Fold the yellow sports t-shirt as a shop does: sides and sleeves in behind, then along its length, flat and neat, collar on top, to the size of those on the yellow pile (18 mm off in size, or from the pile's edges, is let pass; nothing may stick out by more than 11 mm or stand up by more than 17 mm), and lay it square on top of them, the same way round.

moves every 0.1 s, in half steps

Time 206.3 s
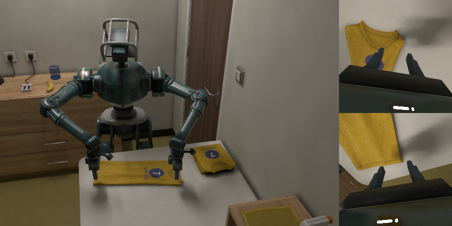C530 R413800602499599510505510401060e353720633 L516800606500600510504510401060e547717662

R511468517487500500500 L489468517486500499500
R506478510492500499500 L492480509
L497494503
R500500500 L500500500
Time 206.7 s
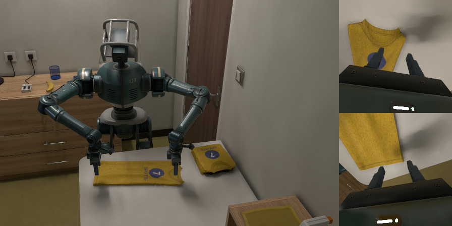C530 R414796604500600505505505400060e351716634 L514796608500600505505505400060e550714665

hold
hold
hold
R514504498502488499500 L486504512498488501500
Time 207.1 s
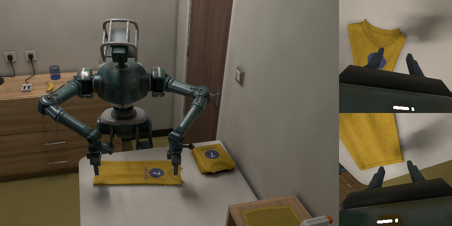C530 R414796604500600505505505400060e351716634 L514796608500600505505505400060e550714666

R528504500502476499500 L472506523497476503500
R535504502503470497500 L465506530496470501500
R534504500502470496500 L465504530496470501500
R534506500502470496500 L465504530496468501500
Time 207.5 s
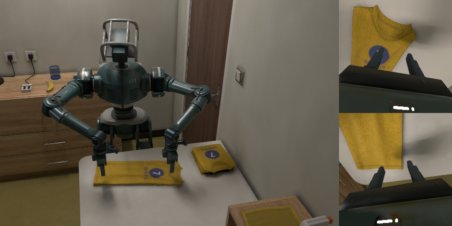C530 R421797604501600507527506404060e356718632 L507797614498600502527502404060e552713667

R536506499502470496503 L466504528497468503500
R536506499502470496500 L465506527497470503500
R534506500502470496500 L464506528495470504500
R534504500502470496500 L465506530494470502500
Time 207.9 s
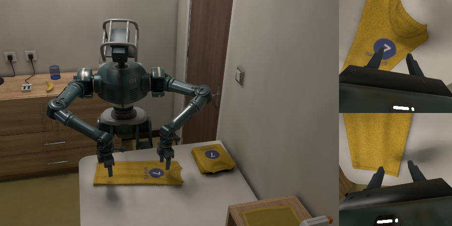C530 R429798604502600509548507412063e362720630 L499798620496600498548500412060e552713668

R534504500502470496500 L468504530496470501503
R534504500502470496500 L465504530497470503500e496494495
R534506500502470496500 L464506528497470503500
R534506500502470496500 L465506527496470501500
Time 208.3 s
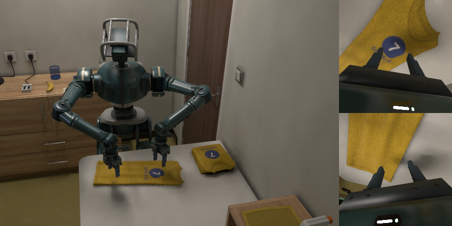C530 R436799604502599511566507425063e369722629 L492799627496600495566499425063e552713667

R534506500503470497500 L466506528496470501500
R534504500502470496500 L465504530495470504500
R534506500502472496500 L465504530495470504500
R534506500502470496500 L465504530497470503500
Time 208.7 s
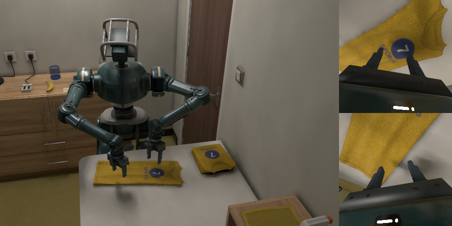C530 R443801604502599513581506442063e376725628 L485800633495599491581498441063e550714666

R534504500502470496500 L465504527496470501500
R534504500502470496500 L465506527496470501500e480504480
R534506500502470496500 L466506528497470503500e482506481
R534506500502470496500 L466504528497468503500e478510480
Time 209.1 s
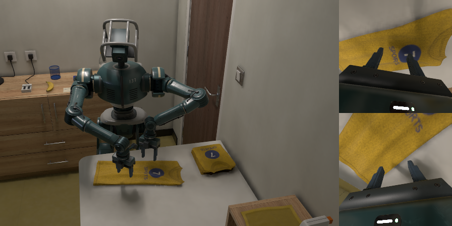C530 R451802604502599515592504462063e384728628 L477801639496599487592498460063e547715662

R534504500502470496503 L466504528494468502503e476512478
R534504500502470496500 L465506530494470502500
R534504500502472496500 L466506528497470503500
R533506501502472496500 L465506527497470503500
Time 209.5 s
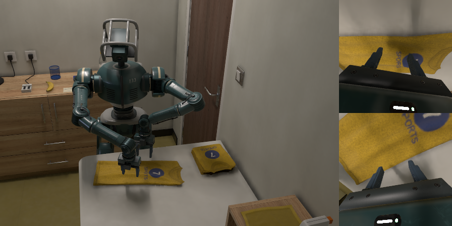C530 R458802605501599517598502482066e392730630 L470802645498599484598499482066e541719657

R534506500502470496500 L464504528496470501500
R533506499500470497500 L465504530496470501500
R531504500502472499500 L468504527495472504500
R518502500502482499500 L480504517497482503500
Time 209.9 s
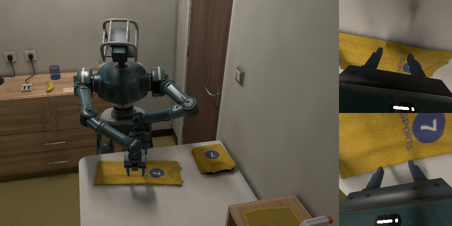C530 R465804605499598519600501504066e402732632 L463803651500598481600500503066e534724652

R508500501 L492502506
L499500498500498500500
hold
hold
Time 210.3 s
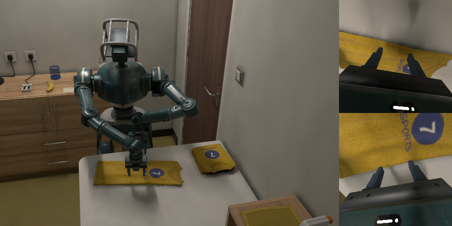C530 R465804605499598519600500505066e403732633 L463803651501598481600500505066e533725651

L500500500
R497500497 B500500501
R495500497500502500500 L497500500500502500500 B500500503
R490500498 L496500498 B500500506
R485500497500504500500 L492500496500504500500 B500500509
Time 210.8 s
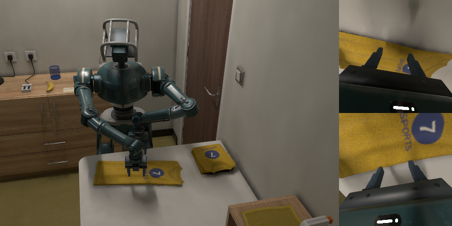C530 R465804604499598519600500504066e403732632 L463803651500598481600500504066e533725652

R481500496500506500500 L488500495500506500500e485492492 B500499512
R476500494500506500500 L485500494500506500500 B500499514
R472500492500506500500 L484500493500506500500 B500499516
R471500493500508500500 L484500493500508500500 B499499518
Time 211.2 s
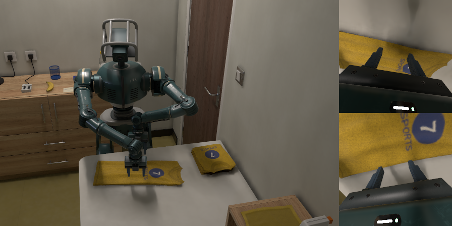C530 R464804604499598519600500504066e401732629 L463803651501598481600500504066e533724654

R468500493500508500500 L481500493500510500500 B499499521
R465500493500508500500 L479500494500510500500 B500499522
R464500491500510500500 L479502491500508500500 B500499522
R464502491500510500500 L479502491500508500500 B500498523
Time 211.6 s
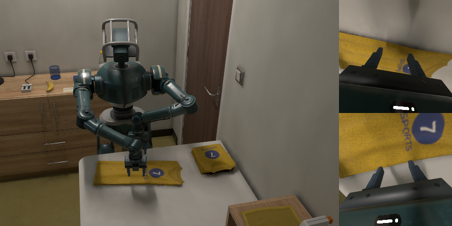C530 R465804604499598518600500504066e399731625 L463804651501598481600500504066e533724658

R463500490500510500500 L479500491500510500500 B500498524
R464500491500508500500 L479498491500510500500 B500499523
R467500491500508500500 L479500491500508500500 B500499522
R468500493501508502500 L479500491500508500500 B500499521
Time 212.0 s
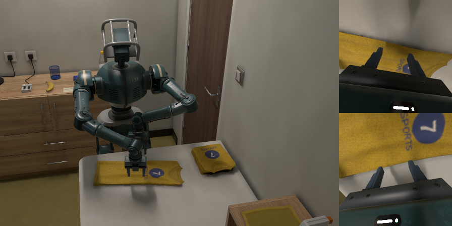C530 R465804604499598518600500504066e397730620 L463804651501598481600500504066e533725663

R469500492500508500500 L482500491500508500500 B500499519
R472500492500508500500 L485500494500508500500 B500499517
R476500494500506500500 L486500496500506500500 B500499515
R481500496500504500500 L488500495500504500500 B500499512
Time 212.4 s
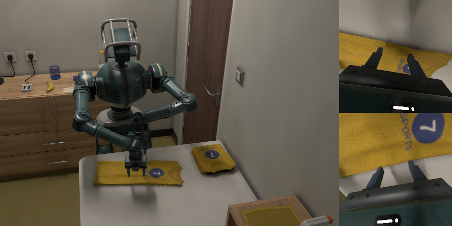C530 R465804604499598518600500504066e396730617 L463804651501598481600500504066e533725666

R485500497500504500500 L492500496500504500500 B500500509
R490500498 L495500497 B500500507
R496500498e499492498 L497500500
R496500498 Le499496498
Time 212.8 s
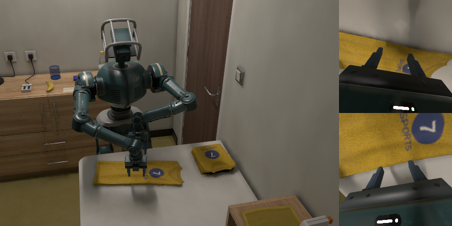C530 R465804604499598518600500504066e396729616 L463804651501598481600500504066e533725667

R496500498500502500500 L499500498 B500500501
R494500500 L497500497500502500500 B500500503
R494502500 L496500498 B500499505
R490500498500502500500 L494500500500502500500 B500499506
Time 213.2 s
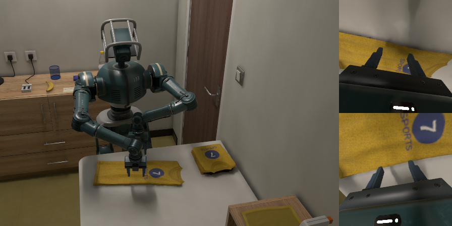C530 R465804604499598518600500504066e396728615 L463804651501598481600500504066e533724668

R486500496500504500500 L492500496500504500500 B499499508
R486500496500504500500 L492500496500504500500 B499500509
R485500497500504500500 L492500496500504500500 B500500511
R482500494500504500500 L489500496500506500500 B500500512
